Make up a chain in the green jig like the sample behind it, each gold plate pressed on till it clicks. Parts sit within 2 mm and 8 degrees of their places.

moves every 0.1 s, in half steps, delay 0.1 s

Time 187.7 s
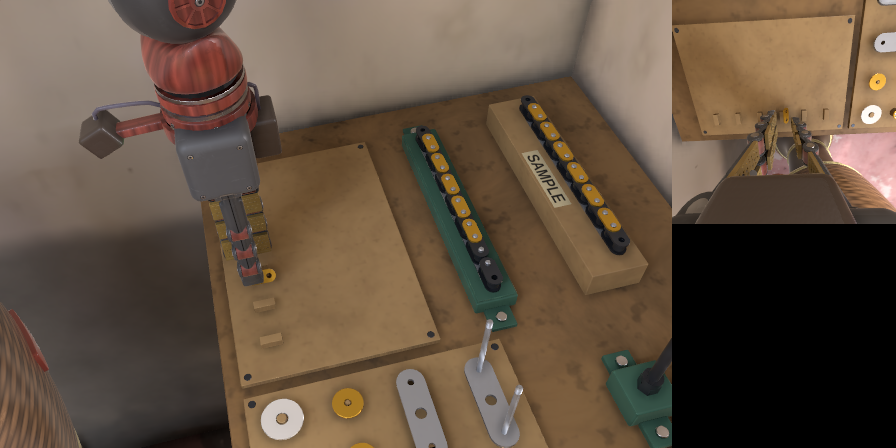C550 R472618343501600500523500403023e446449327

hold
hold
R499500512
R499502522
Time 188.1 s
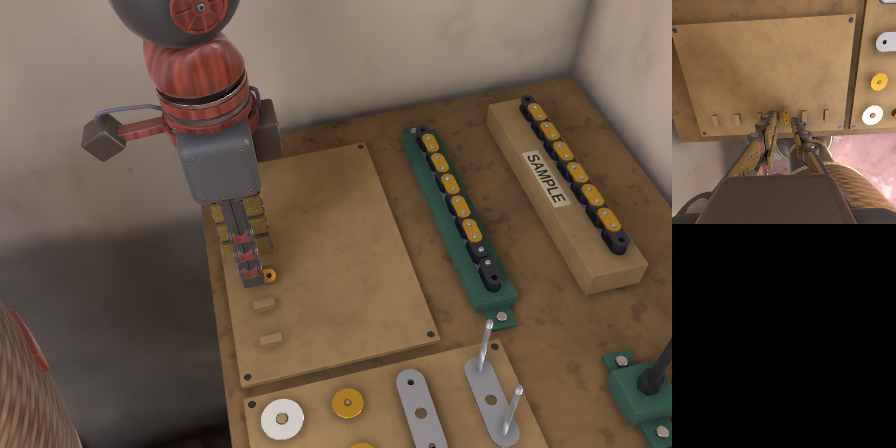C550 R472618343501600500523500403023e446449327

R498504518
R501504504
R507504497
R511502496
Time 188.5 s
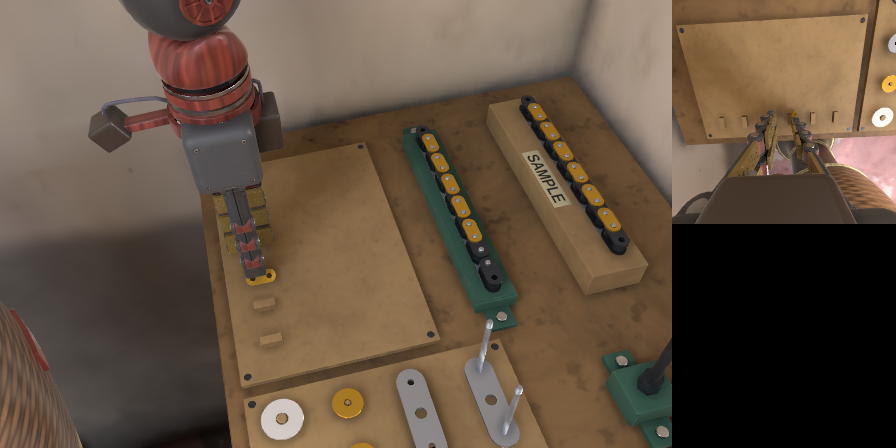C550 R472620347501600500523500403023e447451329

R513502497
R513500497
R513500499
R511498498
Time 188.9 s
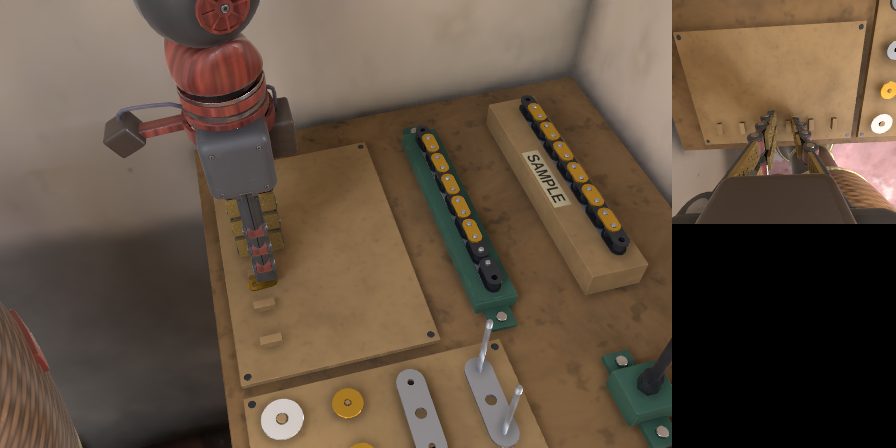C550 R476620346501600500523500403023e449452329

R507492497
R499484496
R487484485
R479490475
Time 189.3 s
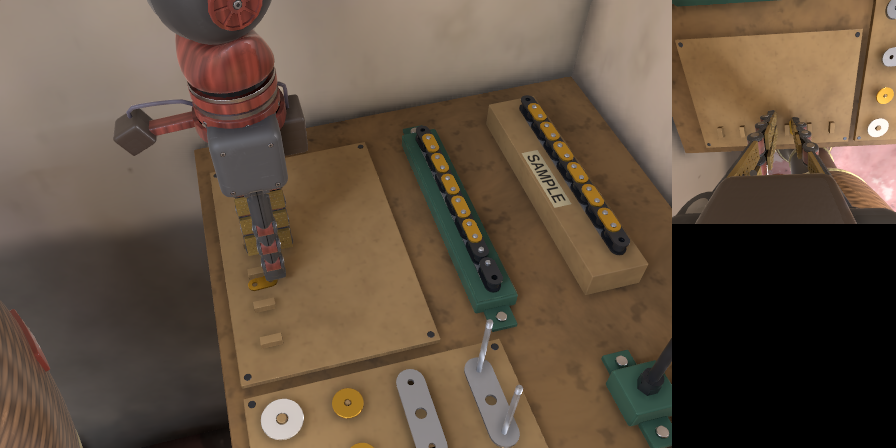C550 R476619346501600500523500403023e447450328

R482494478
hold
hold
hold
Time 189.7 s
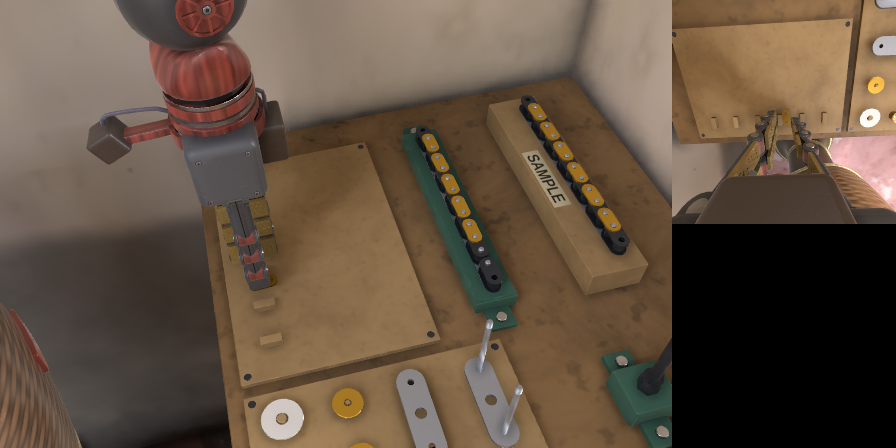C550 R473618343501600500523500403023e447449326

hold
R485500505500494500500
R471504510500490500500
R476510507500492500500
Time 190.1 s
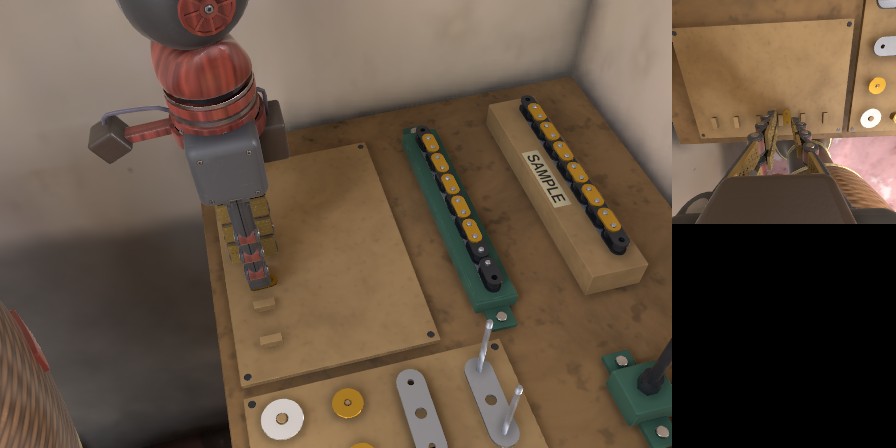C550 R470619344501600500526500404023e446449328

R491514502
R500514498
R502510498
R504504499
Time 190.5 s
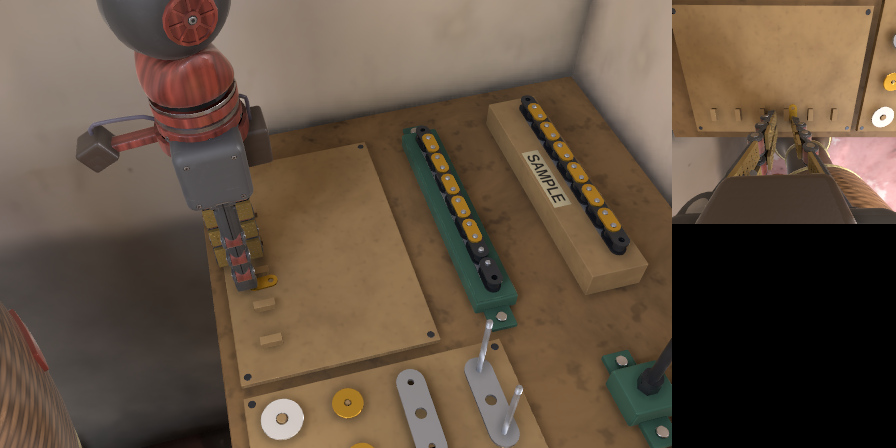C550 R470622344501600500528500404023e447452329

R510502502502502500500
R514502503502504500500
R516502503500506500500
R516502503
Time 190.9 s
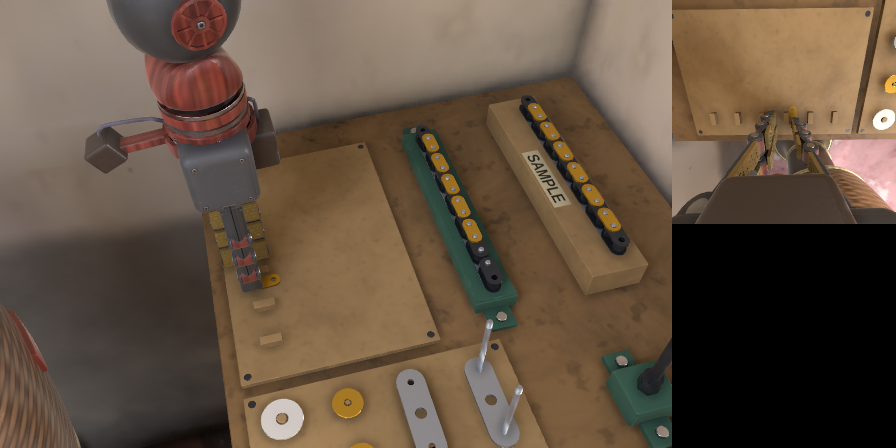C550 R472622345500600500525500403023e448452330

R515502505502504498500
R516502503502502498500
R518502504
R518502504
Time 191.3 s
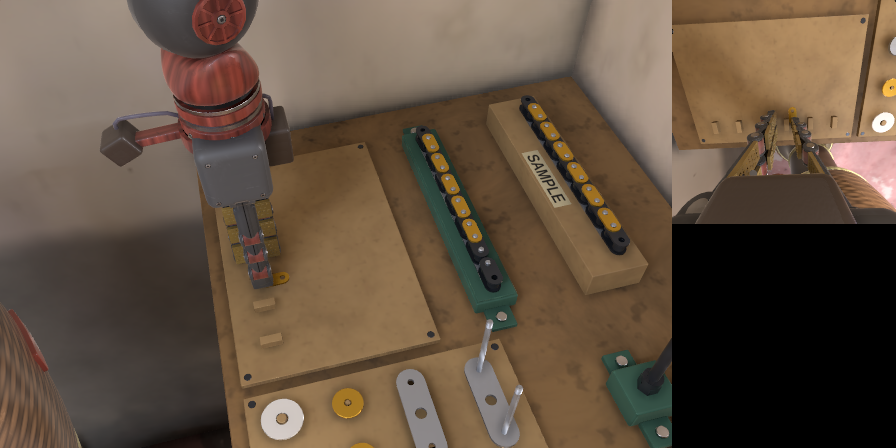C550 R475622346501600500523500403023e449453330

R518502504
R516502501
R516502501
R518502504
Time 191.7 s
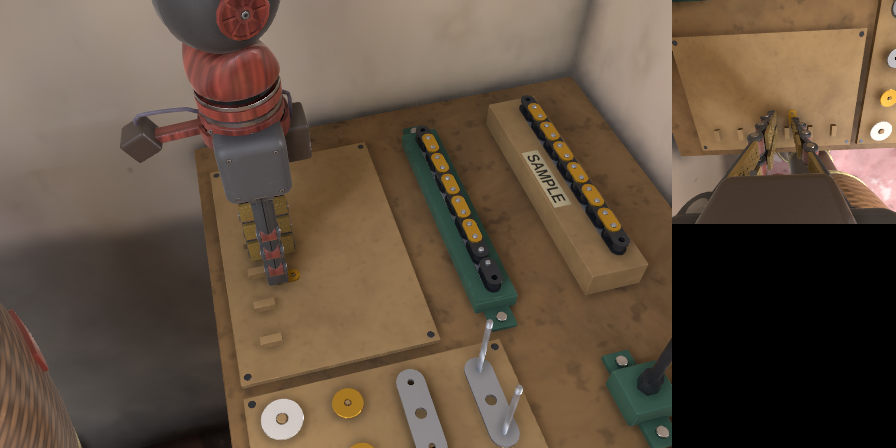C550 R478622346500600500523499403023e451453330

R518502504
R516502503
R516502501
R518502504
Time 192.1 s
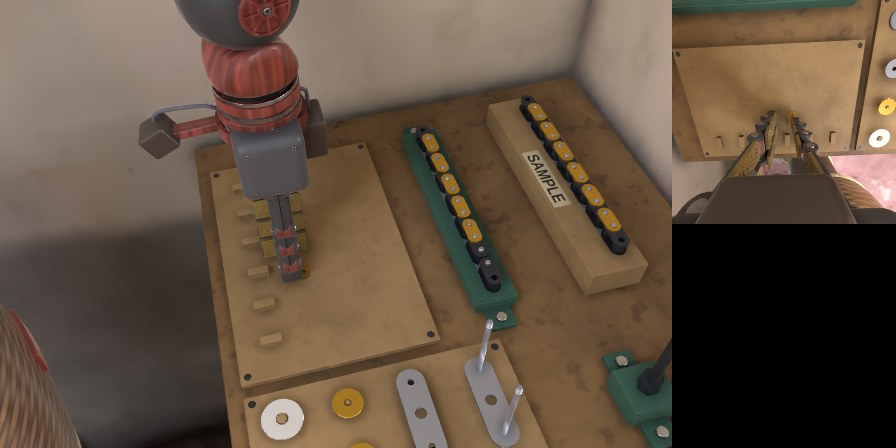C550 R481622347501600500523500403023e452454330

R518502504
R516502503
R516502501
R518502502
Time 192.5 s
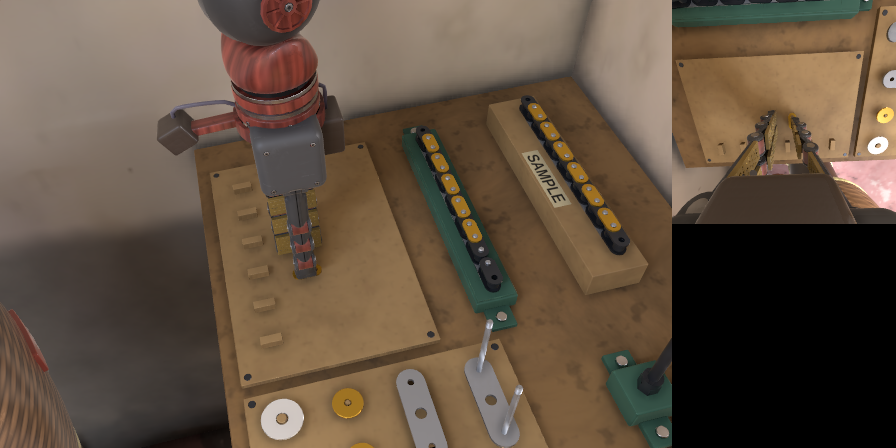C550 R484622348501600500523500403023e453455330

R518502504
R516502503
R514502503
R516502503
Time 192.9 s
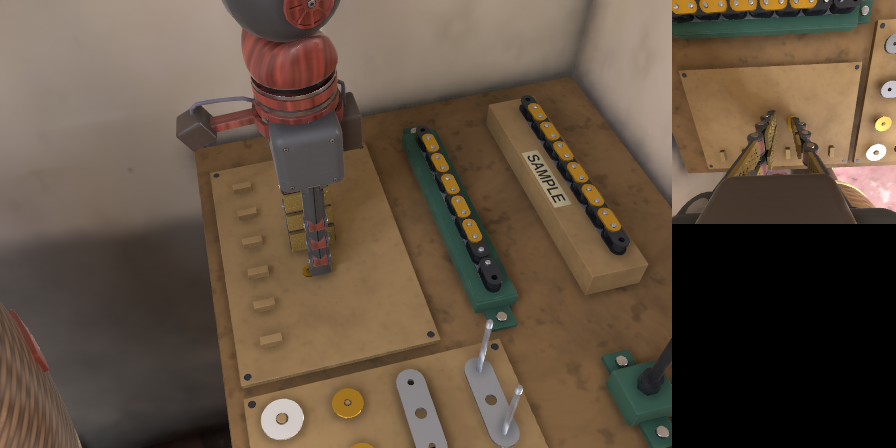C550 R488622349500600500523499403023e455455330

R518502504
R518502502
R516502501
R516502503
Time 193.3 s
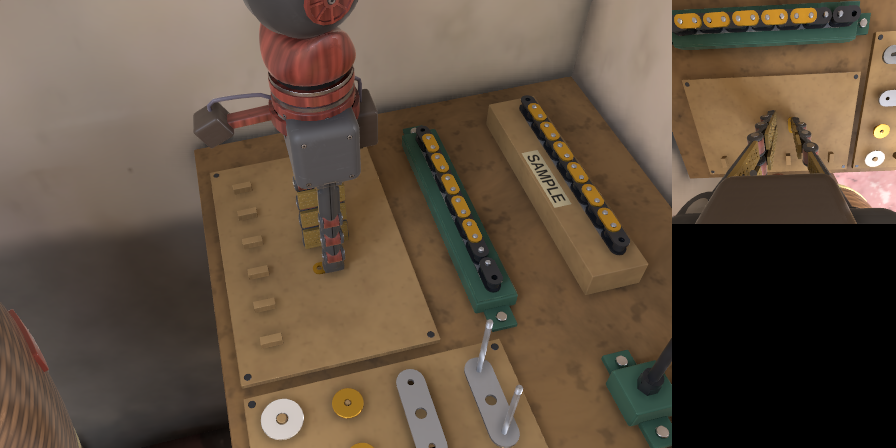C550 R491622350500600500523499403023e456456330

R516502503
R518502502
R516502501
R516502501
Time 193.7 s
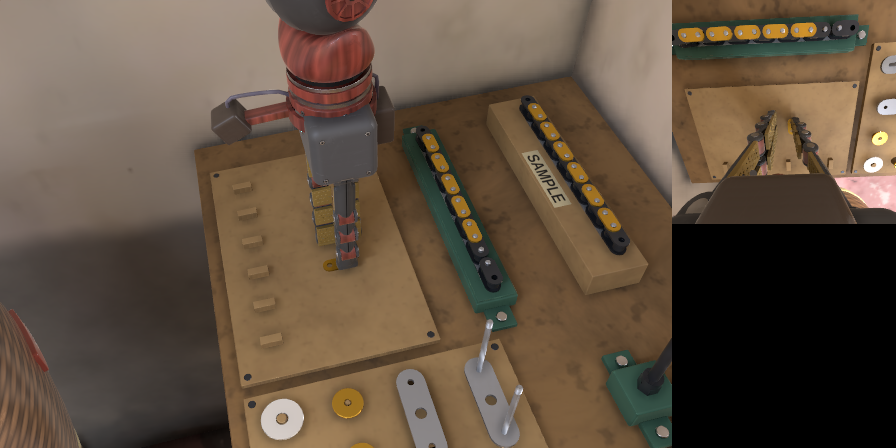C550 R495622351500600500523499403023e458457330

R516502503
R516502503
R516502503
R516502503
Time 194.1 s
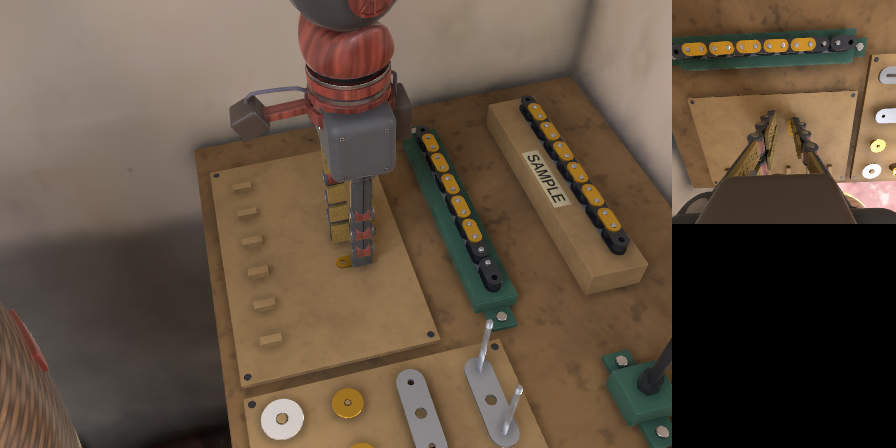C550 R498622351500600500523499403023e459458330

R516502503
R516502503
R514500501
R508494500
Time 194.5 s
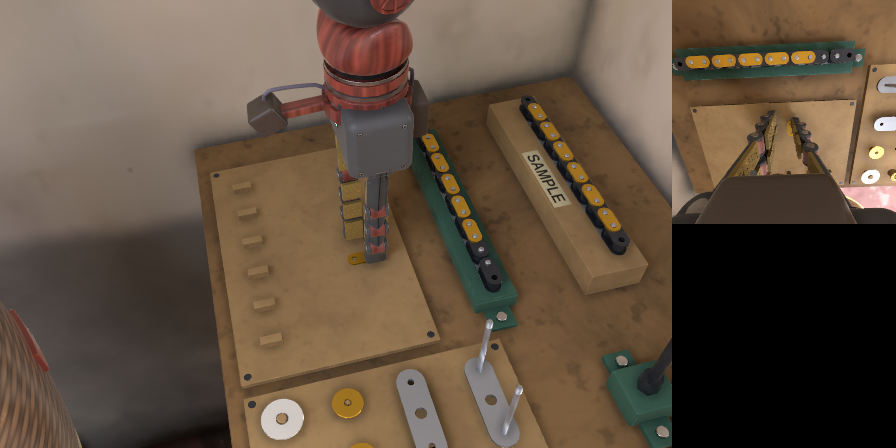C550 R502622352501600500523500403023e460459330

R502486498
R501478488
R500476480
R499482484
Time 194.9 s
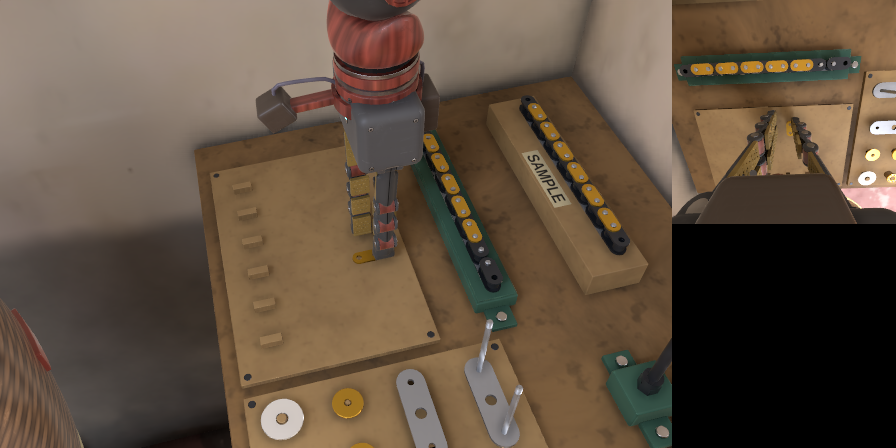C550 R502619351501600500524500403023e459456328

hold
hold
hold
R483500504
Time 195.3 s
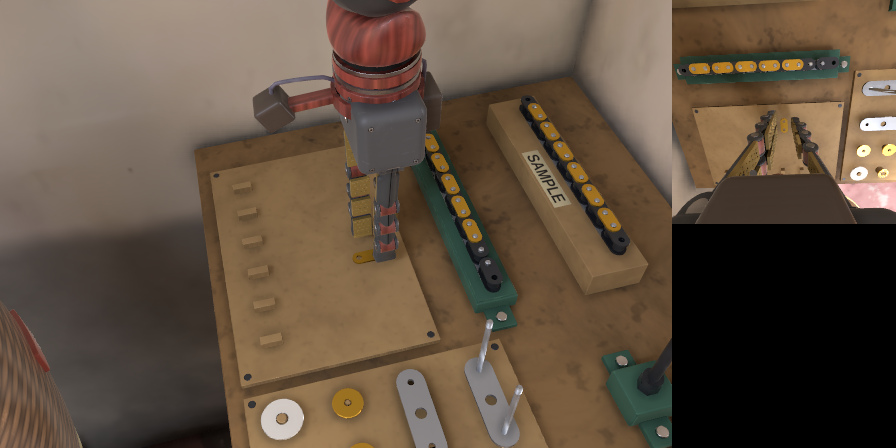C550 R503618350501600500524500403023e459456327

R468500507
R463500508
R468502507
R481508504
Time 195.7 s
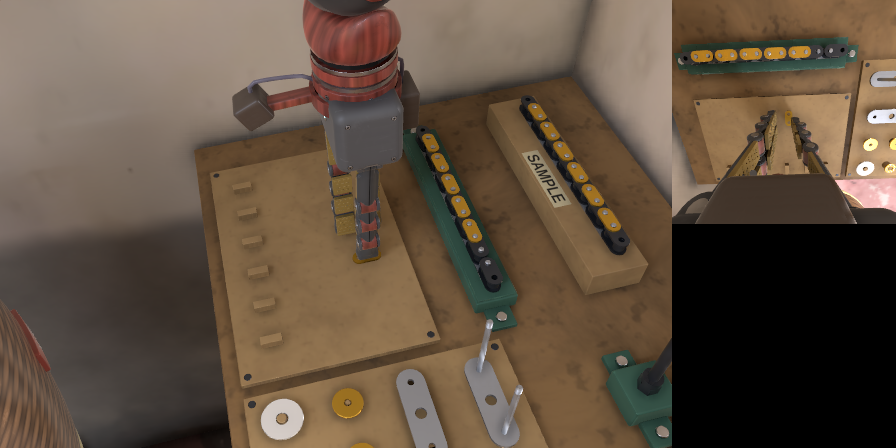C550 R497619351501600500524500403023e456455329

R492514500
R498514498
R500510498
R504504499
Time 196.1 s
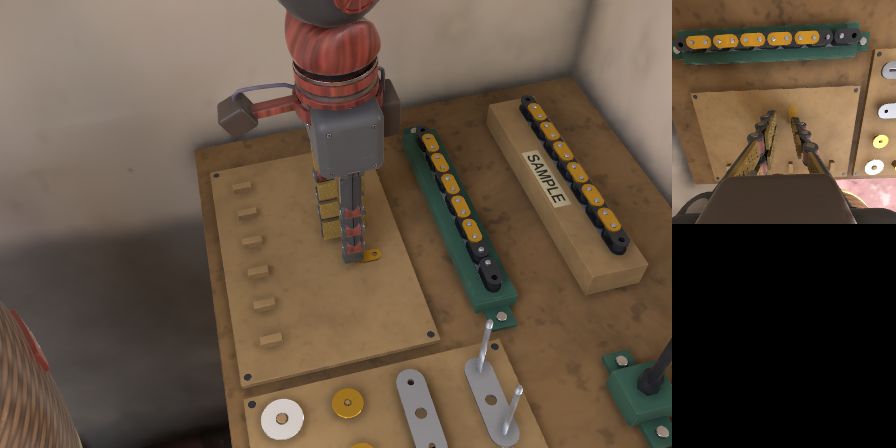C550 R495622352501600500524500403023e457457330

R508502502
R514502503
R516502503
R514502501
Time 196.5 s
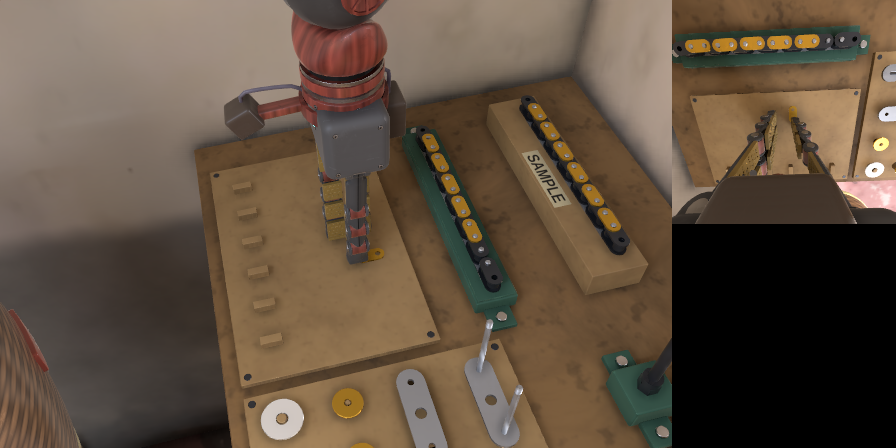C550 R497622352501600500523500403023e458458330

R514502501
R514502503
R514502503
R514502503
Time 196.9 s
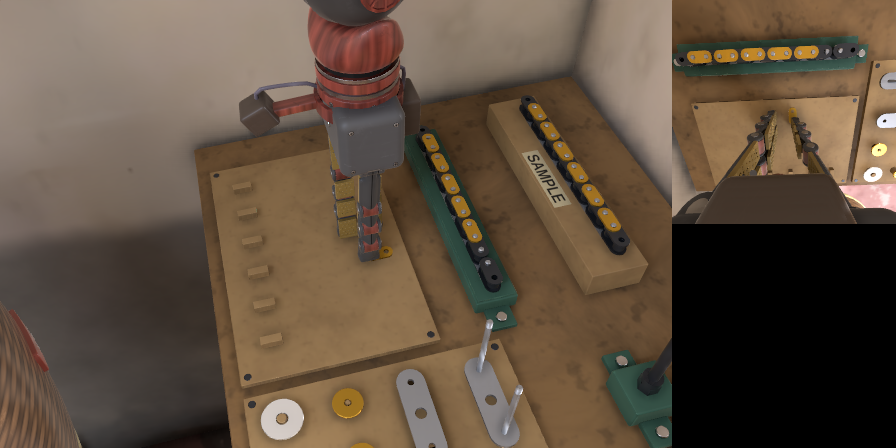C550 R500622353501600500523500403023e459459331

R514502503
R512502503
R512502501
R512502501
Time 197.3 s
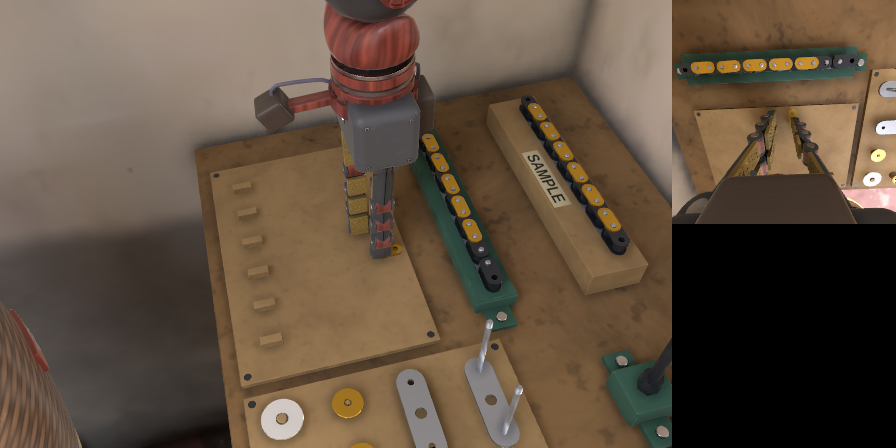C550 R502622353501600500523499403023e461459331

R514502503
R514502503
R514502503
R512502503
